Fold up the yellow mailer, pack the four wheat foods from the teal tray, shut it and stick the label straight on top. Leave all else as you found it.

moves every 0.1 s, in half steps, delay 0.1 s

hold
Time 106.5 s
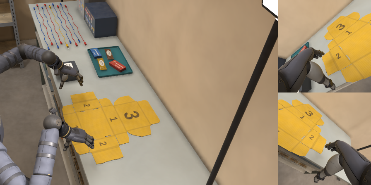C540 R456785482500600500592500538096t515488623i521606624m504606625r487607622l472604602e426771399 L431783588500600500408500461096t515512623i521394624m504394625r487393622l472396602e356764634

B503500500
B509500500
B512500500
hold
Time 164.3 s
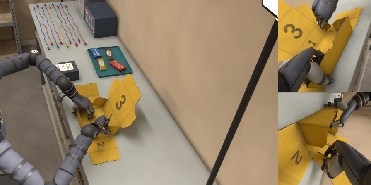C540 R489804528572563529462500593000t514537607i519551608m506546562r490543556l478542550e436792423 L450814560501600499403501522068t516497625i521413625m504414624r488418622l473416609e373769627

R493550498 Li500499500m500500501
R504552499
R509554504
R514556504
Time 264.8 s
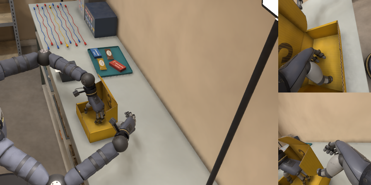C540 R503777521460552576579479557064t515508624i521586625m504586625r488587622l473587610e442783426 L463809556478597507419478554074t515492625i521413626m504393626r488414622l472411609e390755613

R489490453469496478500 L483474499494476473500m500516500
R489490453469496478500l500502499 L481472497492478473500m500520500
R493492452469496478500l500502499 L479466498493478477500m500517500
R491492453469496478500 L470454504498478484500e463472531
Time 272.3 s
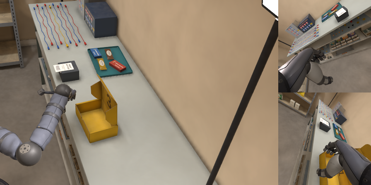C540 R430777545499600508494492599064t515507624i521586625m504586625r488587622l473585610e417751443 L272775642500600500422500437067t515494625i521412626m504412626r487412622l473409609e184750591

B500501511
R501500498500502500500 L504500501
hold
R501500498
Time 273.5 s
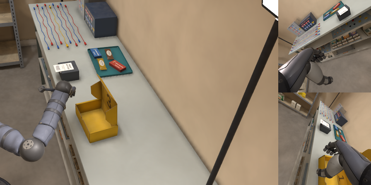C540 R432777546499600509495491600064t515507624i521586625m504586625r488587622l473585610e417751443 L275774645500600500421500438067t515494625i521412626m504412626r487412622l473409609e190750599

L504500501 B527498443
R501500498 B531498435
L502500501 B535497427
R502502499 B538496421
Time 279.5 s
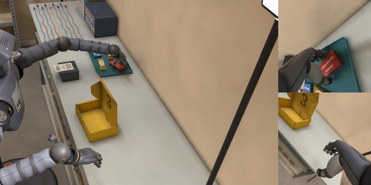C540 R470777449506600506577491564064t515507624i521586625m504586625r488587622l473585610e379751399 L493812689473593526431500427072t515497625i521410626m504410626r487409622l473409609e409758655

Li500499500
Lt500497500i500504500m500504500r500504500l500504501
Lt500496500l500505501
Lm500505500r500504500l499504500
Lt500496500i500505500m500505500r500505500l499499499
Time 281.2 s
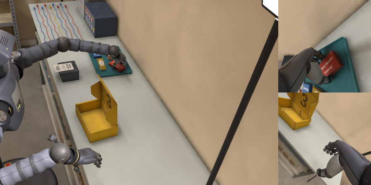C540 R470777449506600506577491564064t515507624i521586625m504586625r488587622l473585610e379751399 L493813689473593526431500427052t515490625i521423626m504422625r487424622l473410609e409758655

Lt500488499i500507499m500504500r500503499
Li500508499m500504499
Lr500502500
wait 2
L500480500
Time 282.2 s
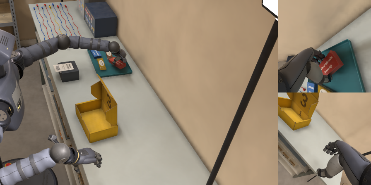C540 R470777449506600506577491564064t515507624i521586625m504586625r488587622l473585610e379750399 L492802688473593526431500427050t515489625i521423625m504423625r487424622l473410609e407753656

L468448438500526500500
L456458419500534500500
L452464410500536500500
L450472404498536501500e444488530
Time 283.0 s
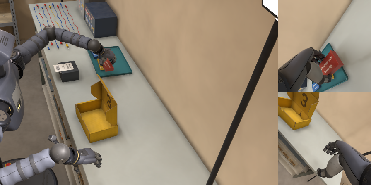C540 R470777449506600506577491564064t515507624i521586625m504586625r488587622l473585610e379751399 L474789652488593536405501468050t515489625i521423625m504423625r487424622l473410609e386748668

L449492400499538502500
L448494398499538502500t498489499
L449494400498536501500
L447494401500536500500e494488502
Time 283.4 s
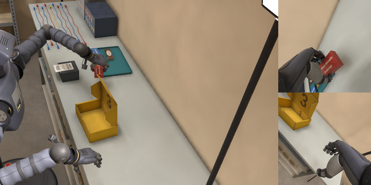C540 R470777449506600506577491564064t515507624i521586625m504586625r488587622l473585610e379751399 L463787631499593538400501495050t514489625i521424625m504423625r487424622l473410609e383749670

L447496401499536502500e505488496
L450496404498536507500e515492494
L452498405497534511500e528490488
L455502409498534515500e537488483
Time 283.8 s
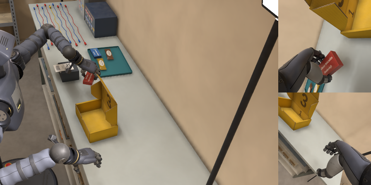C540 R470777449506600506577491564064t515507624i521586625m504586625r488587622l473585610e379751399 L452786611505593537402497521050t514489624i521424625m504423625r487424622l473410609e386746668

L458502410499534517500e544486479
L458504412497532519500t501488499e549484474
L460504411498532521500e555482468
L471504413499532519500e561482460
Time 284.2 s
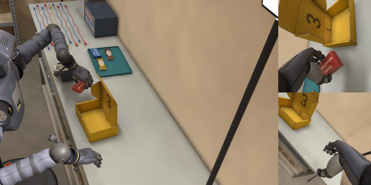C540 R470777449506600506577491564064t515507624i521586625m504586625r488587622l473585610e379751399 L443787592501594535412484544050t515489624i521424625m504423625r487424622l473410609e396743663

L486502413497532513500
L504502412497534503500
L521504411493534491500
L536504413492534486500
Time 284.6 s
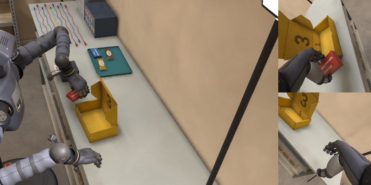C540 R470777449506600506577491564064t515507624i521586625m504586625r488587622l473585610e379751399 L443788573507594533426483565050t515489625i521424625m504423625r487424622l473410609e409742653

L544502413492534486500
L548502414492534486500e545508452
L551504415493534483500e541510453
L554504420493534483500e537516454
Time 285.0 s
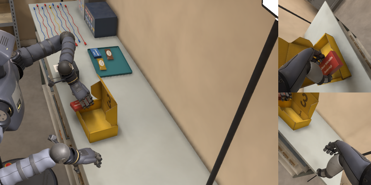C540 R470777449506600506577491564064t515507624i521586625m504586625r488587622l473585610e379751399 L454789554524594524443493582050t515489625i521424625m504423625r487424622l473410609e419744642

L559504429492532486500e530518460
L572504453493520491500
L580508475
L572524490
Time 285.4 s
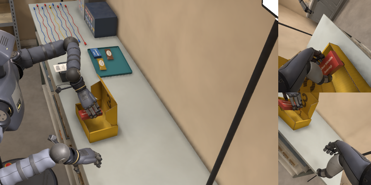C540 R470777449506600506577491564064t515507624i521586625m504586625r488587622l473585610e379751399 L468790542533593517456499590050t515489625i521424625m504423625r487424622l473410609e425747634

L553546497499500498500
L530564502
L511572503
L501568502
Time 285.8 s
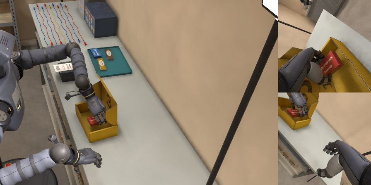C540 R470777449506600506577491564064t515507624i521586625m504586625r488587622l473585610e379751399 L476800541533593517456500590050t515489625i521424625m504423625r487424622l473410609e427752632

L498558501e499528502
L498542501
L500528500t500491499i500505499m500502499
L500514500t500497500i500502500m500501500r500501500
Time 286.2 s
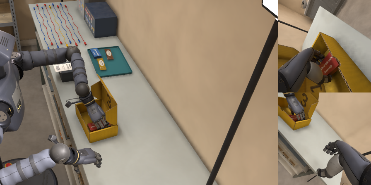C540 R470777449506600506577491564064t515507624i521586625m504586625r488587622l473585610e379752399 L476812541534593516456500590050t515489624i521424625m504423625r487424622l473410609e427760632

Lt500501500i500499500m500499500r500499500l500499500
Lt500502500i500498500m500498500r500497500l500498499
Lt500503500i500496500m500496500r500496500l500496499
Lt500504500i500496500m500495500r500495500l500495498
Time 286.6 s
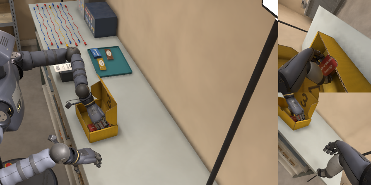C540 R470777449506600506577491564064t515507624i521586625m504586625r488587622l473585610e379752399 L476813541534593516456500590056t515492624i521421625m504421625r487422622l473409609e427760632

Lt500505500i500492500m500492500r500491500
Lt500501500l500499500
Lt500499500l500502501
Lt500498500l500504502
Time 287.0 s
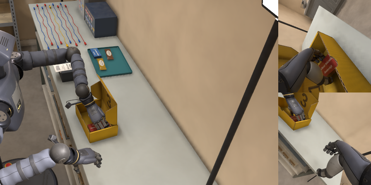C540 R470777449506600506577491564064t515507624i521586625m504586625r488587622l473585610e379752399 L476813541534593516456500590066t515495624i521414625m504413625r487413622l473406607e427760632

Ll500505502
hold
hold
L501480502
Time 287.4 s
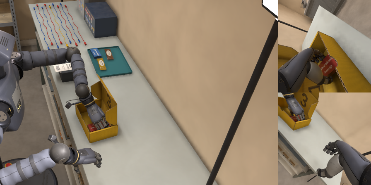C540 R470777449506600506577491564064t515507624i521586625m504586625r488587622l473585610e379752399 L476813541534593516456500590065t515494624i521413625m504413625r487413622l473411609e427760632

L500458500
L498438499
L493426498
L480420502e495448505
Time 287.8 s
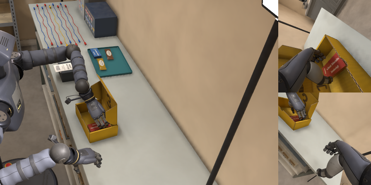C540 R470777449506600506577491564064t515507624i521586625m504586625r488587622l473585610e379752399 L475801541534593516456500590065t515494624i521413625m504413625r487413622l473411609e427754632

L459420503
L432442511
L415468522501498502500
L418484548502488508500t500499500m500501500l500499500
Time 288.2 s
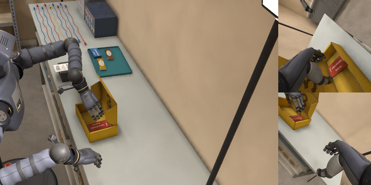C540 R470777449506600506577491564064t515507624i521586625m504586625r488587622l473585610e379751399 L465789543534593516456500590065t515494624i521413625m504413625r487413622l473411609e425747635

L430490574504478513500
L438494590505474517500
L442496597505474519500e439486565
L447496598505472519500e433484565
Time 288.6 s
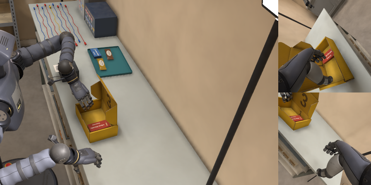C540 R470777449506600506577491564064t515507624i521586625m504586625r488587622l473585610e379751399 L448787562520595524442492581064t515493624i521413625m504414625r487413622l473411609e413743650

L449496600505472519500
L459498603504472515500
L468500609503472510500
L485504615502472499500
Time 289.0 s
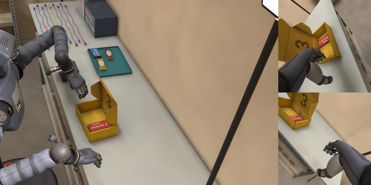C540 R470777449506600506577491564064t515507624i521586625m504586625r488587622l473585610e379751399 L439786584505596529428484567064t515493624i521413625m504414625r487413622l473411609e395744663

L497506615502472491500
L505508613501472487500
L509506614501472487500
L511506613503474487500
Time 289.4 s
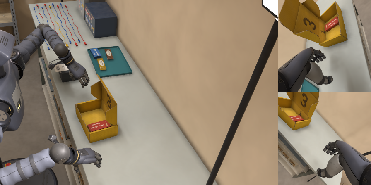C540 R470777449506600506577491564064t515507624i521586625m504586625r488587622l473585610e379751399 L439788605506595530416489553064t515493624i521413625m504414625r487413622l473411609e378749671

L511506613503474487500
L511504613502474491500
L511502613503474495500
L513500613503472497500
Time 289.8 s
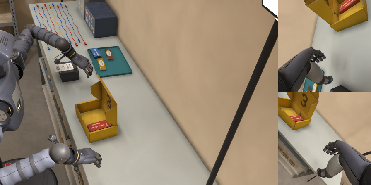C540 R470777449506600506577491564064t515507624i521586625m504586625r488587622l473585610e379751399 L442789630507594532407495535064t515493624i521413625m504414625r487413622l473411609e357753675

L513498611503472497500
L513498611503474497500
L511498613503474497500
L511498613503474497500
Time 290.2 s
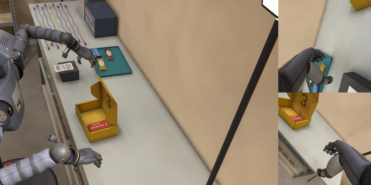C540 R470777449506600506577491564064t515507624i521586625m504586625r488587622l473585610e379751399 L445788657502594535401497514064t515493624i521413625m504414625r487413622l473411609e347754675

L513498613503474497500
L513500613503474497500
L513498613503472497500
L513500611503472497500
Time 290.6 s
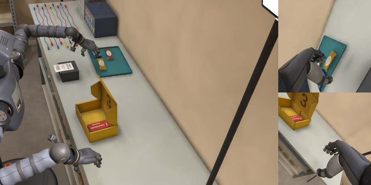C540 R470777449506600506577491564064t515507624i521586625m504586625r488587622l473585610e379751399 L447788681496593536400499494064t515493624i521413625m504414625r487413622l473411609e347754675

L513506611503474497500
L513512613502474499500
L513518611502474499500
Re500502500 L512524607502474499500e535496500
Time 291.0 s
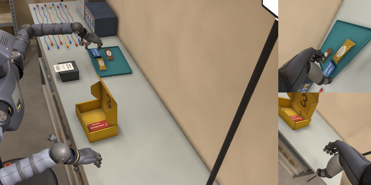C540 R470777449506600506577491564064t515507624i521586625m504586625r488587622l473585610e379751399 L450790705490593536403499474064t515493624i521413625m504414625r487413622l473411609e352754675

L511526599502476499500
L510518580502480499500
L508516558502486499500
L505508532
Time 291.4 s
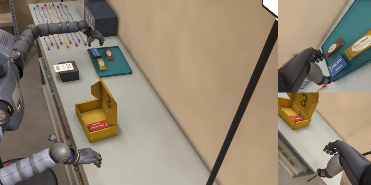C540 R470777449507600506577491564064t515507624i521586625m504586625r488587622l473585610e379751399 L452795723485593534408499460064t515493624i521413625m504414625r487413622l473411609e360754675

hold
hold
L499498498500498500500
hold
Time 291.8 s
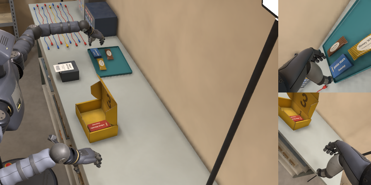C540 R470777449506600506577491564064t515507624i521586625m504586625r488587622l473585610e379751399 L452795724485593534409500459064t515493624i521413625m504414625r487413622l473411609e361754675

L502500499500500500500
L502502499t500501500i500499500m500498500r500499500
L502514499
L502530499
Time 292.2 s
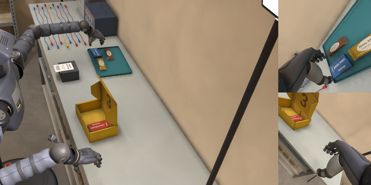C540 R470777449506600506577491564064t515507624i521586625m504586625r488587622l473585610e379751399 L452796724485593534409500459065t515493624i521413625m504413625r487413622l473411609e361754675

L502544499t500501500
L504552499500502500500
L504548499
L502540499
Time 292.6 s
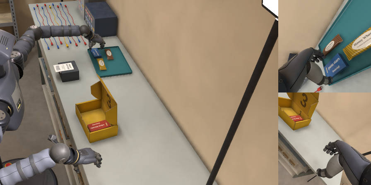C540 R470777449506600506577491564064t515507624i521586625m504586625r488587622l473585610e379751399 L453806724485593534408500460066t515494625i521413625m504412625r487412622l473411609e362756675

L502530499
L499524498
L499516498
L500508500
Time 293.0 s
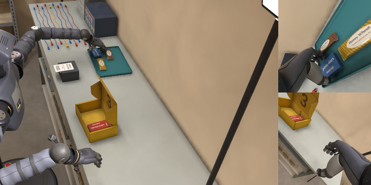C540 R470777449506600506577491564064t515507624i521586625m504586625r488587622l473585610e379751399 L453812724485593534408500460067t515494625i521413625m504412625r487412622l473411609e362757675

L505502503
L510500506
L512502505
L509502504
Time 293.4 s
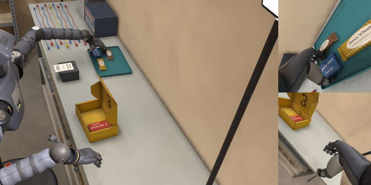C540 R470777449506600506577491564064t515507624i521586625m504586625r488587622l473585610e379751399 L454812725485593534408500460067t515495624i521413625m504412625r487412622l473411609e364757674

L507504502
hold
L493502498
L488500495t500496500i500504500m500504500r500504500l500502500
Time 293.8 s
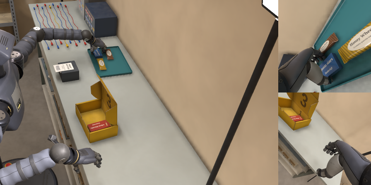C540 R470777449506600506577491564064t515507624i521586625m504586625r488587622l473585610e379751399 L455813725485593534408500460067t515495624i521412625m504412625r487412622l473411609e364757674

Lt500495500m500505500r500505500l500503500
Li500505500m500505500r500505500l500502500
Lt500496500i500505500m500505500r500505500l499499499
Lt500496500i501505500m500505500r500505500l499497498
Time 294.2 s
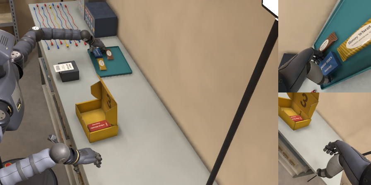C540 R470777449506600506577491564064t515507624i521586625m504586625r488587622l473585610e379751399 L454813725485593534408500460057t515490624i520417625m504418625r487418622l474418611e363757674

Lt500496500i501505500m500505500r500505500
Lt500496500i500505500m500505500r500505500l499492498
L498502501t500501500i500505500m500499500r500505500
Lt500499500i500501500m500501500l499493498
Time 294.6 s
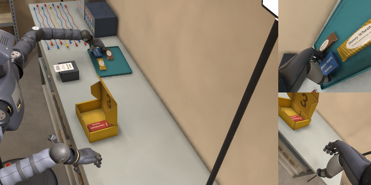C540 R470777449506600506577491564064t515507624i521586625m504586625r488587622l473585610e379751399 L454813725485593534408500460051t515488625i521422625m504422625r487423622l473414610e363757674

Lt500494500i500501500
Lt500489499i500503500m500503500r500501500
Lt500486498i500505499
Li500506499m500503499l500501500
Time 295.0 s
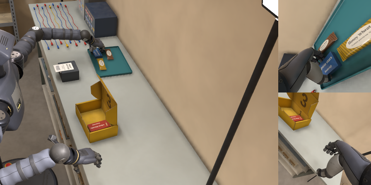C540 R470777449506600506577491564064t515507624i521586625m504586625r488587622l473585610e379751399 L454813724485593534408500460050t515487625i521422626m504421625r487425622l472409609e363757675

Li500507499m500505499r500502499
hold
hold
L500480500
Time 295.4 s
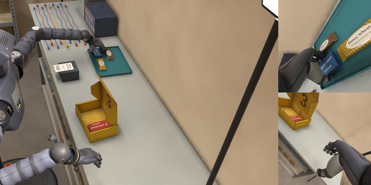C540 R470777449506600506577491564064t515507624i521586625m504586625r488587622l473585610e379751399 L454813725485593535408500460049t516486624i521422625m504422625r487425621l473414610e363757675

L500458500
L501438496
L498430484500502500500
L495438452500512500500
